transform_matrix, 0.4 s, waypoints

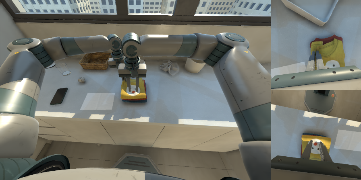R 499 58 127, 7 0 -100, -8 100 -1, 31. L 634 142 80, 0 -13 -99, 9 -99 13, 6. Base. Head 6 47. Camera 135 9 523, 67 7 -74, 10 -99 0
right matrix: -0.994 -0.084 0.071 0.499 -0.085 0.996 -0.004 0.058 -0.070 -0.010 -0.998 0.127; gripper: 0.031
left matrix: 0.996 0.087 -0.002 0.634 0.086 -0.988 -0.127 0.142 -0.013 0.126 -0.992 0.080; gripper: 0.006
base: 0.000 0.000 0.000
head: 0.102 0.829

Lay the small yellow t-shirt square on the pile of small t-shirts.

right matrix: -0.994 -0.084 0.071 0.499 -0.085 0.996 -0.004 0.058 -0.070 -0.010 -0.997 0.127
left matrix: 0.996 0.087 -0.002 0.653 0.086 -0.988 -0.125 0.147 -0.013 0.125 -0.992 0.086; gripper: 0.005
